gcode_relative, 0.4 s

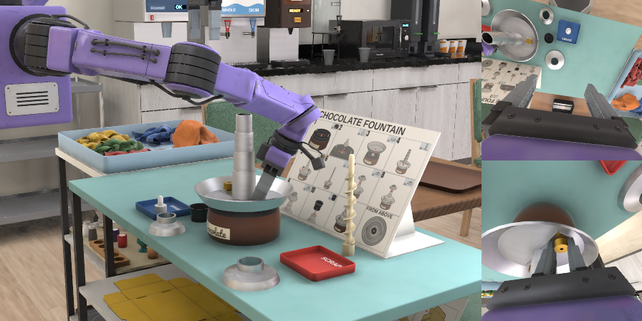R 498 -326 116, -31 29 -90, -69 -73 1, 25. L 534 -10 463, 0 0 -100, 0 100 0, 94. Base. Camera -310 -1543 537, 51 83 -23, 85 -53 0

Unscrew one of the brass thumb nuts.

T1 G91 G1 X-0.3 Y-0.6 Z0.2 A0.0 B0.0 C-7.1 S36.0
